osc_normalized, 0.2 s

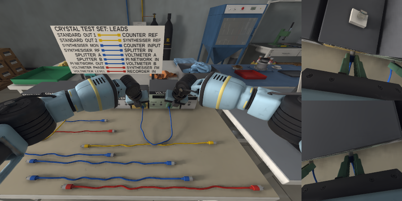R 708 -111 48, 40 20 -89, -1 -97 -22, 13. L 709 46 47, 43 -21 -88, -2 -97 22, 13. Base. Head 0 37. Camera 224 -1 446, 80 0 -60, 0 -100 0

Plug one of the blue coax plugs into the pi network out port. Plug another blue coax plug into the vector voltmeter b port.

[-0.049, -0.001, 0.015, -0.006, 0.000, -0.003, 0.57, 0.013, -0.001, -0.001, 0.003, 0.000, -0.009, 0.57, -0.001, 0.001, 0.002, 0.000, 0.000]
